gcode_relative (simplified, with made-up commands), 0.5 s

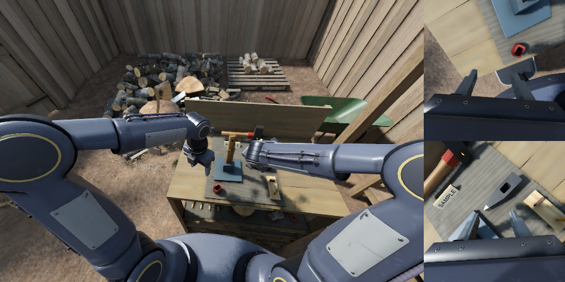R 467 -146 124, 50 -18 -85, -61 -76 -20, 58. L 372 93 172, 0 1 -100, -48 -88 0, 65. Base. Camera 52 9 664, 70 8 -71, 11 -99 0

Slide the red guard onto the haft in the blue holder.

T1 G91 G1 X20.4 Y-19.7 Z-8.9 A6.5 B9.6 C-15.6 S58.3
T2 G91 G1 X-9.3 Y-62.1 Z-83.4 A-0.1 B-0.1 C-13.5 S52.9
